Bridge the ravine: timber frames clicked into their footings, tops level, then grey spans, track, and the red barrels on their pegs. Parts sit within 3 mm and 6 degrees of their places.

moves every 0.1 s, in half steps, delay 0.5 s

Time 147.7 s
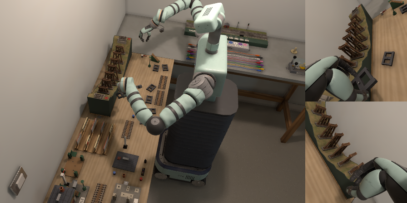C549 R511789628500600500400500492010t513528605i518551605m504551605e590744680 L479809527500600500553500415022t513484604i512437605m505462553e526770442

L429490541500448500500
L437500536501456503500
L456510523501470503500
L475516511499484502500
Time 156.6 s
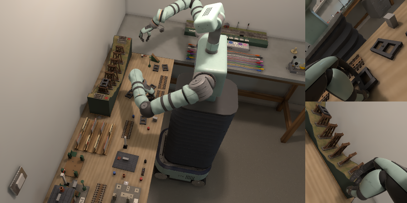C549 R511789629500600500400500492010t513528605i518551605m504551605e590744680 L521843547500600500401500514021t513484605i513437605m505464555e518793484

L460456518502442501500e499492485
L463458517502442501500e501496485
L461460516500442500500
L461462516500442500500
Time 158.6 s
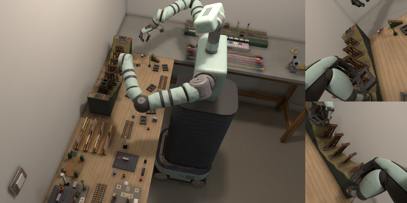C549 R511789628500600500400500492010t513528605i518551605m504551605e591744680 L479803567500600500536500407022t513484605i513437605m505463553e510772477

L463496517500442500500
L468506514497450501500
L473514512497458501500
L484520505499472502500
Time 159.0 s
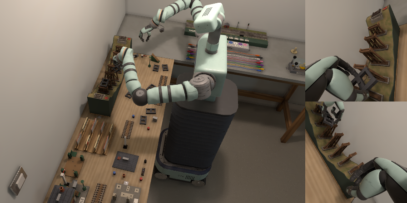C549 R511789629500600500400500492010t513528605i518551605m504551605e591744680 L470799571500600501572501431022t513484605i513437605m505463553e508767484

L494522500499484502500
L501514498
L501504496
hold
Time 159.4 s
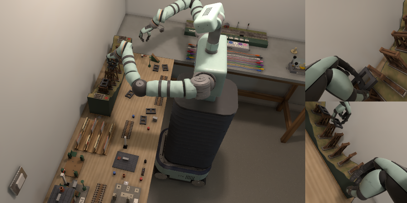C549 R511789629500600500400500492010t513528605i518551605m504551605e591744680 L461799576500600501594500467022t513484605i513437605m505463553e507763496

hold
L503502499
L502506501501500498500
L503508499
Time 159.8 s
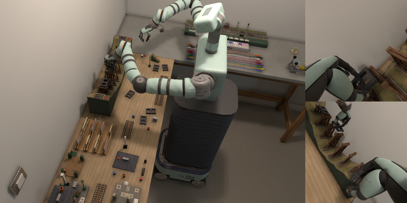C549 R511789629500600500400500492010t513528605i518551605m504551605e590744680 L458803577500600501598501482022t513484605i513437605m505463553e508764501

L503508499
L503508497
L503504497
hold
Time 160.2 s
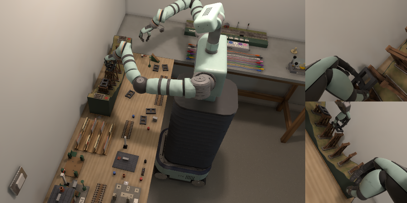C549 R511789629500600500400500492010t513528605i518551605m504551605e591744680 L458804577500600500598500481022t513484605i513437605m505463553e508764502

hold
Lt501491499i501509499
Lt500501500i500501500
L501494498i500499500
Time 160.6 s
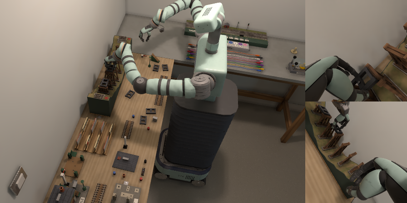C549 R511789629500600500400500492010t513528605i518551605m504551605e591744680 L458807577500600501598500481022t513484605i513437605m505463553e508766502

Lt500501500i500499500
L503492497t500501500i500498500
L506488496t500503500i500498500
L514472484500498500500t500509500i500492500m500501503
L529458470t500509500i500491500m500500505
L553464444500496500500m500500505
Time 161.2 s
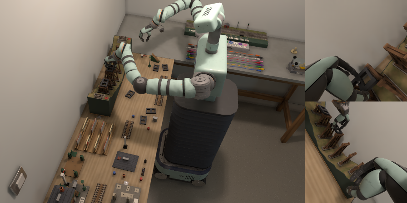C549 R511789629500600500400500492010t513528605i518551605m504551605e590744680 L458806577500600501598500481024t513486605i513435606m505463553e508766502

L576482420500494500500m500500505
L588506408500494500500m500500505
L591526406499494497500
L585550413499494497500m500500502
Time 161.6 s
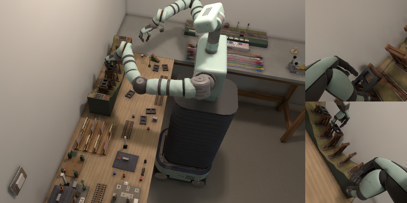C549 R511789629500600499400500492010t513528605i518551605m504551605e591744680 L460803575500600501598500482032t513491605i513430606m505463554e508765500

L574568426499494497500
L548572451499496497500
L525562475
L511536491
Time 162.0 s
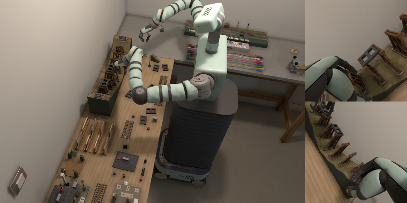C549 R511789628500600500400500492010t513528605i518551605m504551605e591744680 L476801559499600501599501486039t513496605i513425606m505463561e507764483

L505510497
hold
hold
B498504500
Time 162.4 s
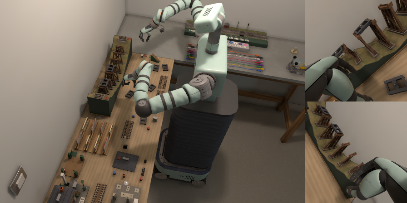C549 R511789628500600500400500492010t513528605i518551605m504551605e591744680 L489815545500600501599501489039t513496605i513425606m505463562e512771468

B492514499
B484527499
B477538499
B475543499
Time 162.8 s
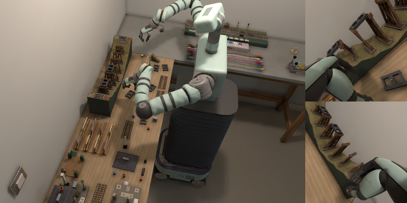C549 R511789629500600500400500492010t513528605i518551605m504551605e590744680 L490819545500600501599500489039t513496605i513425606m505463562e513774467

B476541499
B480533499
B488521500
hold
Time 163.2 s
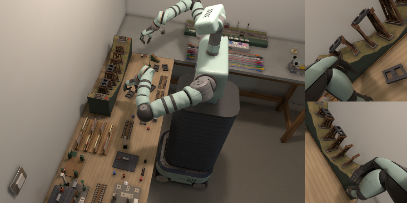C549 R514790622500600499400500492010t513528605i518551605m504551605e593744674 L492819538500600500599499489039t513496605i513425606m505463562e515774460

L497500516
hold
hold
hold
